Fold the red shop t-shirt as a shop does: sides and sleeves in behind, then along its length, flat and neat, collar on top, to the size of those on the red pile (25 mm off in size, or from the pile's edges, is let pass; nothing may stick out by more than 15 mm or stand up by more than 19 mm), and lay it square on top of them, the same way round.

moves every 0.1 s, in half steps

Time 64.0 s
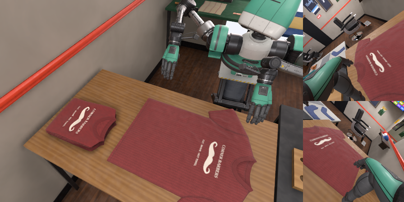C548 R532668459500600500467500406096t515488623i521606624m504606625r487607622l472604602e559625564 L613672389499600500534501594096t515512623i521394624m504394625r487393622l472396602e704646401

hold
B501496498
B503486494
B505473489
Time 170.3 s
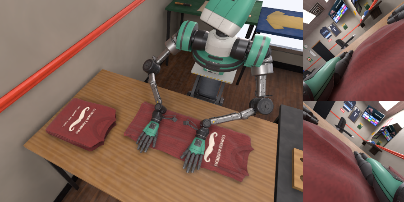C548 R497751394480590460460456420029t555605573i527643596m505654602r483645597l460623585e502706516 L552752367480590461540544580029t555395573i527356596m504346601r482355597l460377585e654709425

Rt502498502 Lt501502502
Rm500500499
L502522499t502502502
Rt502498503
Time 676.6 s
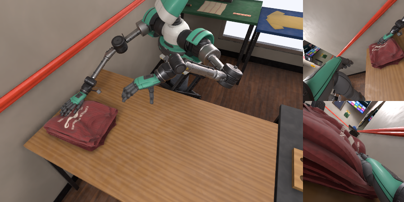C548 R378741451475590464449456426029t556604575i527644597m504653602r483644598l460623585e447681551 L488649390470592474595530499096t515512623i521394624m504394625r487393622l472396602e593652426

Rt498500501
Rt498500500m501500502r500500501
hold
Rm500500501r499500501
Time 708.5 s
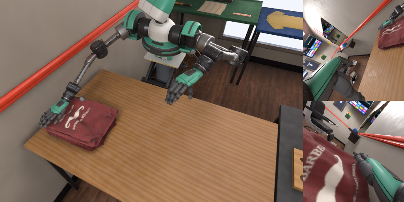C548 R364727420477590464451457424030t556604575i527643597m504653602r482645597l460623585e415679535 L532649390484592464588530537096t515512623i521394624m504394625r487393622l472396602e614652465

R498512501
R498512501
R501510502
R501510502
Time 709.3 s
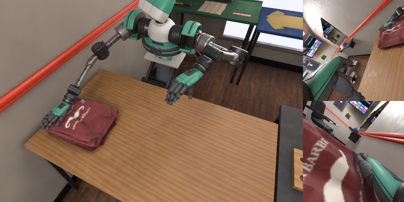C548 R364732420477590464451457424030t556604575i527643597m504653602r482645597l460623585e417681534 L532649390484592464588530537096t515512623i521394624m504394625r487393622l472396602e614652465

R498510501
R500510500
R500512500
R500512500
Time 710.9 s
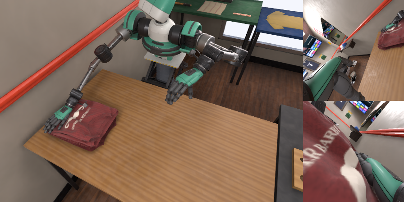C548 R363741421477590463451457425029t555605574i527644596m504653602r482645597l460623585e422685530 L532649391484592464588530537096t515512623i521394624m504394625r487393622l472396602e614652465

R498504501
hold
Ri500500499
hold
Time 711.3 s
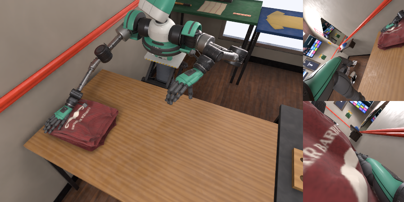C548 R363741421477590463451457425029t555604574i527644597m504653602r482645597l460623585e422685530 L532649391484592464588530537096t515512623i521394624m504394625r487393622l472396602e614652465

hold
R498484501i500501498
R498466501i500501498e476484518
R497452499t501499501e473478520
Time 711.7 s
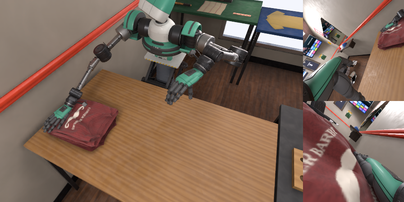C548 R363738421477590464451457424029t556604575i527642599m504653602r482645597l460623585e419683532 L532649390484592464588530537096t515512623i521394624m504394625r487393622l472396602e614652465

R500448500e476478518
R502456499t500500499e483484514
R508470497
R521486491500496500500i500502497
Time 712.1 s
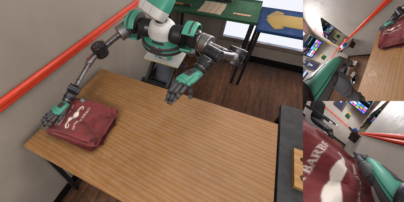C548 R364729421477590464451457424029t556604574i526641600m504653602r482645597l460623585e415680534 L532649391484592464588530537096t515512623i521394624m504394625r487393622l472396602e614652466

R534490487498494501500
R548494482500492500500
R554496481501490502500
R554498481500490500500
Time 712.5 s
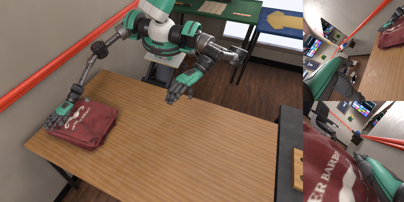C548 R373728417478590462456456422028t556604574i526641600m504653602r482645597l460623585e415681535 L532649390484592464588530537096t515512623i521394624m504394625r487393622l472396602e614652466

R549500484500492500500
R529500490500494500500
hold
hold
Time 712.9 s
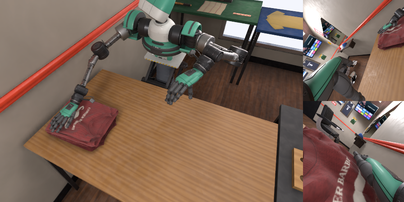C548 R379728415480590462459456420028t556604574i526641600m504653602r482645597l460623585e416681535 L532649390484592464588530537096t515512623i521394624m504394625r487393622l472396602e614652466

hold
R502502499
R502506499
R502510499
R502512499
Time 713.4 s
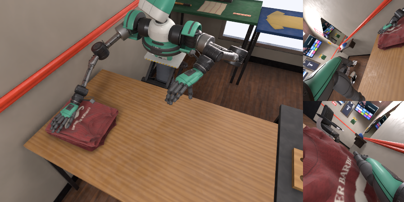C548 R380729415480590461459456420028t556604574i526641600m504653602r482645597l460623585e416682535 L532649390484592464588530537096t515512623i521394624m504394625r487393622l472396602e614652466

R502512499
R500510500
R500510500
R503512501
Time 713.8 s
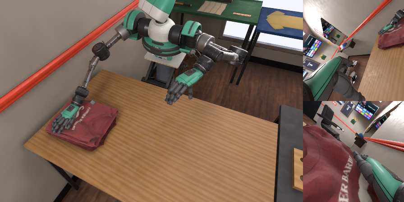C548 R380732414480590461459456420028t556604574i526641600m504653602r482645597l460623585e417683534 L532649390484592464588530537096t515512623i521394624m504394625r487393622l472396602e614652466

R503512501
R502510499
R501510497
R502510499
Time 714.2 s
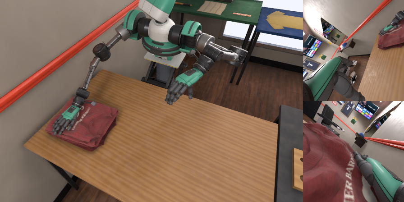C548 R380734414480590461459456420028t556604574i526641600m504653602r482645597l460623585e419684533 L532649390484592464588530537096t515512623i521394624m504394625r487393622l472396602e614652466

R500512500
R500512500i501503496
R502512499i501504495
R502512499t500500501i501504494
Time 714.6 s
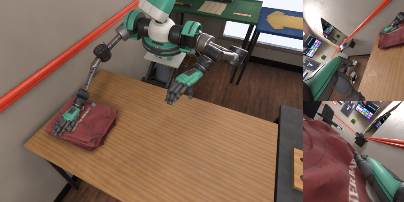C548 R380736414480590461459456420029t556604574i526642599m504653602r482645597l460623585e420685532 L532649390484592464588530537096t515512623i521394624m504394625r487393622l472396602e614652466

R502512499i501504494
R502512499t499500501i501503495
R502512499i501503494
R502512499i501503494
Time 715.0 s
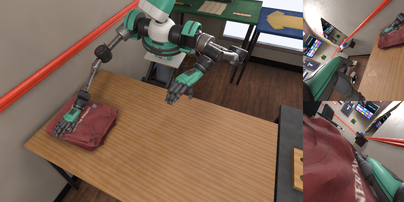C548 R381739413480590461459456420030t555604574i527644597m504653602r482645597l460623585e421686531 L532649391484592464588530537096t515512623i521394624m504394625r487393622l472396602e614652466

R502514499i501504492
R502514499i501504492
R500512500i501504491
Ri501504492
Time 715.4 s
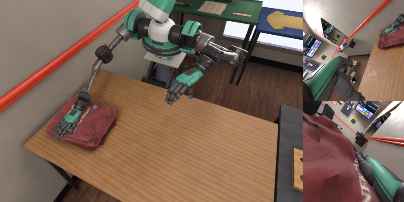C548 R381740413480590461459456420032t555604574i528648591m504653602r482645597l460623585e422687530 L532649391484592464588530537096t515512623i521394624m504394625r487393622l472396602e614652466

Ri500499499
Rt501500500i499495507
Ri499494510
Ri499495508l500499501
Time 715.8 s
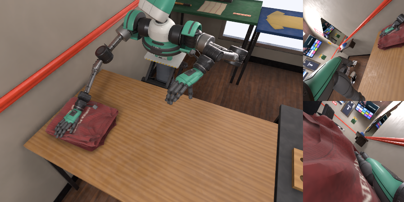C548 R381741413480590461459456420030t555604574i527645594m504653602r482645597l460623585e422687530 L532649391484592464588530537096t515512623i521394624m504394625r487393622l472396602e614652466

Rt501499501i500498503
Rt502499501i500499502
Rr501500501
R500500500
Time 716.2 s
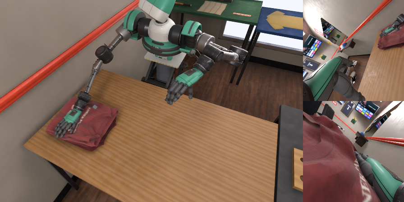C548 R381741413480590461459456420030t557604574i527644596m504653602r482646597l460623585e422687530 L532649391484592464588530537096t515512623i521394624m504394625r487393622l472396602e614652466

R500482500t502499501i499500500
R498464501t500499501i500501499r500499501e479478512
R498448501t499500501r500499501
R500444500r500500499
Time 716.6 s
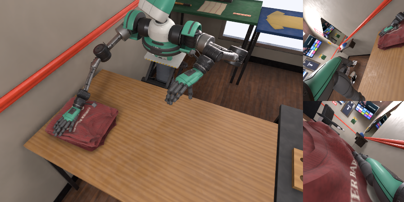C548 R381734413479590461459456420031t557603575i527645596m504653602r483645598l460622585e419683532 L532649390484592464588530537096t515512623i521394624m504394625r487393622l472396602e614652466

R502456499t496502500r500500499l500501500
R504472499t498501499i500500499
R519486497500498500500
R536492493500494500500t501500499
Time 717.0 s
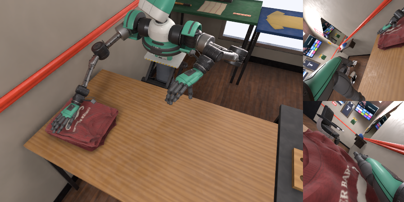C548 R383728413480590461459456420029t554604575i527643598m504653602r483645597l460623585e417681534 L532649390484592464588530537096t515512623i521394624m504394625r487393622l472396602e614652466

R551496493500492500500i500501498
R557498491500492500500i500501498
R558498490502494499500
R549498491502494499500
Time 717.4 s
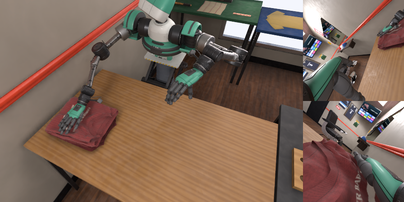C548 R394727411482590461464457418028t555604574i526641600m504653602r483645597l460623585e417682534 L532649390484592464588530537096t515512623i521394624m504394625r487393622l472396602e614652466

R529500497
R510500501
hold
hold
R500500500
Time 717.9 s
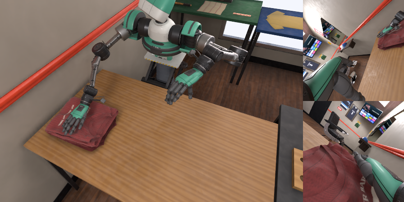C548 R397727411483590461465457417028t555604574i526641600m504653602r483645597l460623585e417683534 L532649390484592464588530537096t515512623i521394624m504394625r487393622l472396602e614652466

R502504499
R502508499
R502510499
R501510497
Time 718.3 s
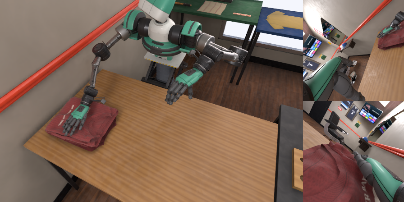C548 R398729411483590461465457417028t555604574i526641600m504653602r483645597l460623585e418684534 L532649390484592464588530537096t515512623i521394624m504394625r487393622l472396602e614652466

R501512497
R502512499
R502512499
R500510500
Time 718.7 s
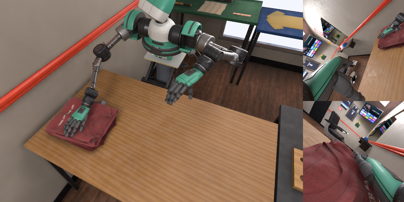C548 R398731410483590461465457417028t555604574i526641600m504653602r483645597l460623585e419685533 L532649390484592464588530537096t515512623i521394624m504394625r487393622l472396602e614652466

R500510500
R502510499
R503512498
R502512499
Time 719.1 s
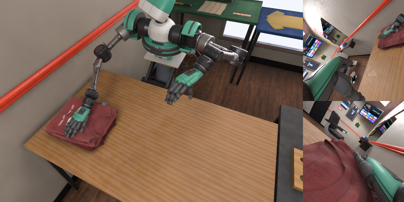C548 R398734410483590461465457417028t555604574i526641600m504653602r483645597l460623585e420686532 L532649390484592464588530537096t515512623i521394624m504394625r487393622l472396602e614652466

R501512497
R501510497e502498496
R502510499e502498496
R500510500i501503496
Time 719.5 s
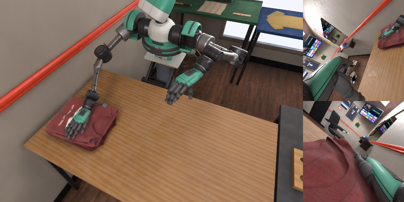C548 R398736409483590461465457417028t555604574i526641600m504653602r483645597l460623585e421686531 L532649390484592464588530537096t515512623i521394624m504394625r487393622l472396602e614652465

R502512499i501504495
R502514499i501504494
R501512497i501504494
R501512497i500503494
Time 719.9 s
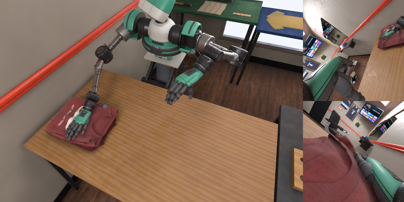C548 R398738409483590461465457417029t555604574i527644597m504653602r483645597l460623585e422687530 L532649391484592464588530537096t515512623i521394624m504394625r487393622l472396602e614652466

R502512499t501499501i500503494
R502514499i500503493
R502516499i501503493r499500501
R502516499
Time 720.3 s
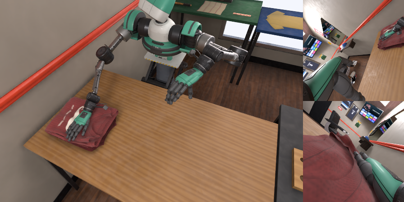C548 R398740408483590460465456417031t555604574i527647591m504653601r483646596l460623585e424688530 L532649391484592464588530537096t515512623i521394624m504394625r487393622l472396602e614652466

R502514499i501500500l500500499
Ri500497505m500500501l500499499
R500510500i499497506l500499499
Rt502499501r500498502l500499499
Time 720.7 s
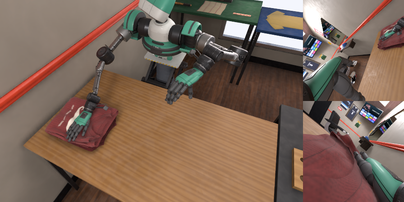C548 R399741408483590460465456417031t555604574i527646593m504654601r482646597l460622586e424688529 L532649391484592464588530537096t515512623i521394624m504394625r487393622l472396602e614652466

Ri499497505l500499499
Ri500497505m500499501l500499498
Ri500497504l500501497
Rt502498501i500497503l500503493
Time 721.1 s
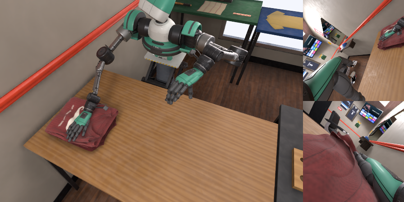C548 R399741408483590459465456417029t555604574i527644596m504653602r482645598l460622585e424688529 L532649391484592464588530537096t515512623i521394624m504394625r487393622l472396602e614652466

Ri500498502l500502495
R501500502i500498502
R500482500m500500499r500499500l500501499
R499464498t502499501l500500502
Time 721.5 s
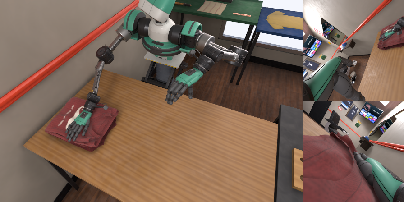C548 R399739408483590460465456417029t556603574i527642598m504653603r482644598l460624580e423688530 L532649391484592464588530537096t515512623i521394624m504394625r487393622l472396602e614652466

R500450500l500499504
R500452500i500501499r500501499
R501466502t498501500r500501500l500498503
R512484499t498501499i500501498
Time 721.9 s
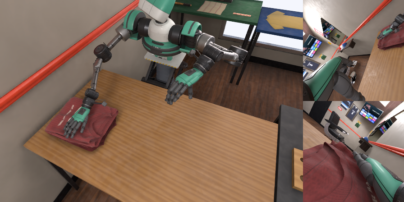C548 R399731408483590461465457417030t557603575i527643598m504653602r482645597l460623584e420684531 L532649391484592464588530537096t515512623i521394624m504394625r487393622l472396602e614652466

R526492495500498500500i500501499
R541498492500496500500e504498495
R554498491e506500494
R558498490500496500500
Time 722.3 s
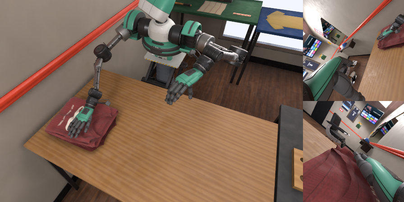C548 R406730407483590460466457416030t555604574i527644597m504653602r482645598l460623585e421684531 L532649390484592464588530537096t515512623i521394624m504394625r487393622l472396602e614652466

R555502492
R539500493
R519500497501498497500
hold
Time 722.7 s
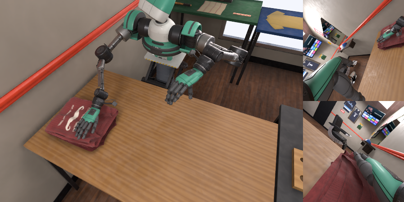C548 R415730405485591460468458415030t555604574i527644597m504653602r482645598l460623585e422685529 L532649390484592464588530537096t515512623i521394624m504394625r487393622l472396602e614652465

R498498501500500500500
hold
hold
hold
R500502500
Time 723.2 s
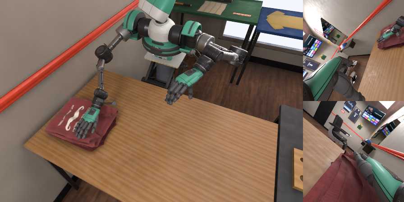C548 R415730406485591460468458415030t555604574i527644597m504653602r482645598l460623585e422685529 L532649390484592464588530537096t515512623i521394624m504394625r487393622l472396602e614652466

R500506500
R502510499
R502512499
R503512498
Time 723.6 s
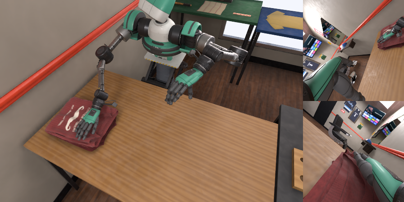C548 R415732405485591460467458415030t555604574i527644597m504653602r482645598l460623585e423686529 L532649390484592464588530537096t515512623i521394624m504394625r487393622l472396602e614652466

R503510498
R501510497
R499510498
R501510497
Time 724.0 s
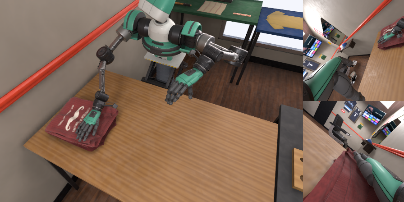C548 R415735405485591460468458415030t555604574i527644597m504653602r482645598l460623585e425687528 L532649390484592464588530537096t515512623i521394624m504394625r487393622l472396602e614652466

R502510499
R502512499
R502512499
R501510497
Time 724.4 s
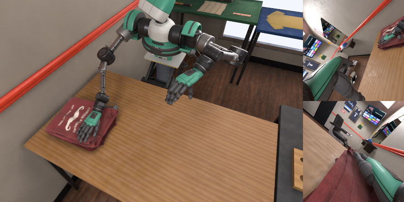C548 R415737404484590460468457416030t555604574i527644597m504653601r482645598l460623585e426688528 L532649390484592464588530537096t515512623i521394624m504394625r487393622l472396602e614652466

R501512497
R501512497
R503512498
R502512499
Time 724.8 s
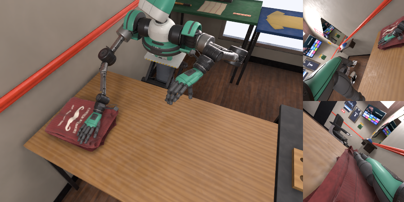C548 R416739404484590460467457416030t555604574i526644596m504653601r482645597l460623585e427689527 L532649391484592464588530537096t515512623i521394624m504394625r487393622l472396602e614652466

R502512499
R501512497i501499501
R501514497l500500501
R501516497
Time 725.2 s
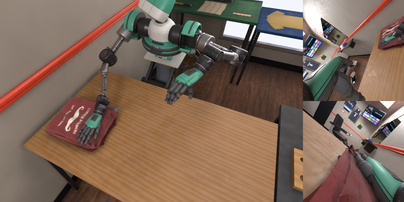C548 R416741403484590460467457416030t555604574i527644596m504653601r482645597l460624584e429690526 L532649391484592464588530537096t515512623i521394624m504394625r487393622l472396602e614652466

R503518498t500500501i501498501r500499500
R502518499l501499502
Rr500499501
Ri501498502m500500501l501498502
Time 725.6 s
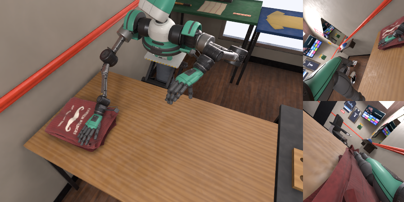C548 R416742403484590459467456416029t555604574i527644595m504653601r482646596l460624584e430690525 L532649391484592464588530537096t515512623i521394624m504394625r487393622l472396602e614652466

Ri501498503r500498503l500500501
Rt501499501l500499501
Rl501498502
Ri501497503
Rr501498502
Ri501498503l500498502
